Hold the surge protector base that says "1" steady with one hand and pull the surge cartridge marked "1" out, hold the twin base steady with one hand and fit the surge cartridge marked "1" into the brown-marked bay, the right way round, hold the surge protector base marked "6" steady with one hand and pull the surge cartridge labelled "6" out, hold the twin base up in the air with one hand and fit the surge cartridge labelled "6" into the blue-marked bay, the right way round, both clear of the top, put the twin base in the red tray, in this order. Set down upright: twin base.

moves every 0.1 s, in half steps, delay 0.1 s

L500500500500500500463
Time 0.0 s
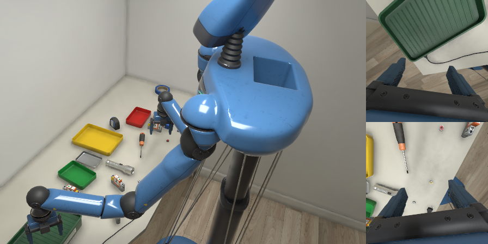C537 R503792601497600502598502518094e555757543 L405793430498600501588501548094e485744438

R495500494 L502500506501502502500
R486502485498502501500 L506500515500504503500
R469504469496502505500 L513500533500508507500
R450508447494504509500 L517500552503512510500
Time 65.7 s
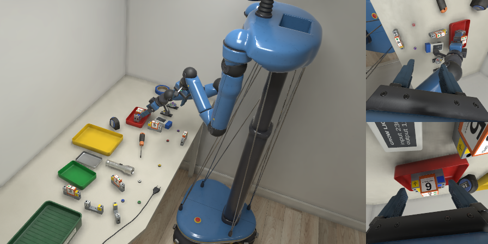C537 R476820690438576518470498405094e590755681 L523771650483595526427470561057e575758581

R548428501487498480500 L487510462496502505500
R542428493487496480500 L484506462495504506500
R529444485492498483500 L487502472
R515464484497498490500 L492502486497502502500
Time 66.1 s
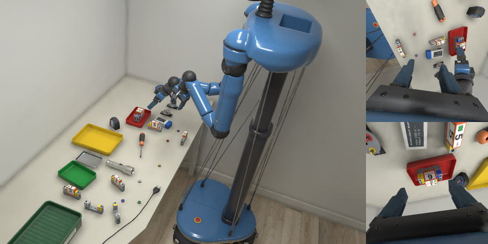C537 R485805689449585510472494404094e595756681 L520773643480595524429469563057e578757578

R506484491 L496500495
R500496497
R500500500499500498500
L500500500
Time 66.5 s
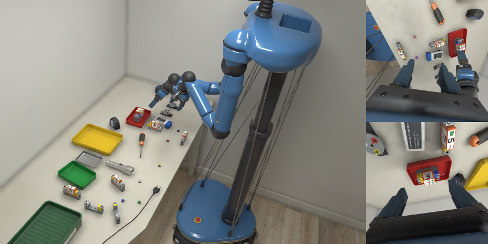C537 R486803687451587509472494404094e595756681 L520773642480595524430469564057e578757577

hold
hold
hold
hold
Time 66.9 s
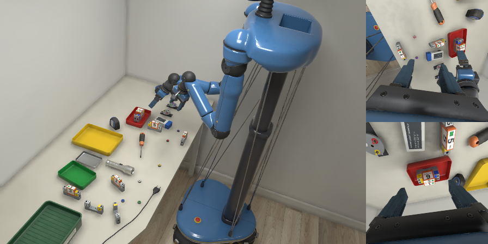C537 R486803687451587509472494404094e595756681 L520773642480595524430469564057e578757577

hold
hold
hold
hold
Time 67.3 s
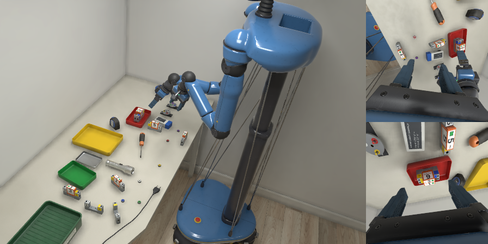C537 R486803687451587509472494404094e595756681 L520773642480595524430469564057e578757577

done
